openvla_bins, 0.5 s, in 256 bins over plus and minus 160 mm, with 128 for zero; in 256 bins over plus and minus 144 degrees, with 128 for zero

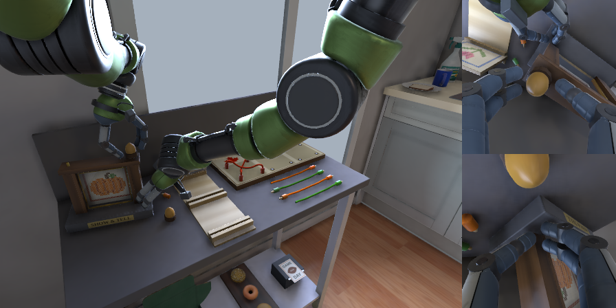R -236 127 745, -63 64 44, -34 28 -90, 6, tips 0 -12 145, 12 11 146, -12 11 146. L -269 -16 697, 10 81 58, -70 47 -53, 39, tips 0 29 145, 12 -27 147, -12 -28 146. Base. Camera 518, 1 -88 -48

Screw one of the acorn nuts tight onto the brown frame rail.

128 128 128 128 128 128 20 128 128 128 128 128 128 128 128 128 131 128 129 129 78 101 79 128 128 128 128 128 128 128 128 128 128 128 128
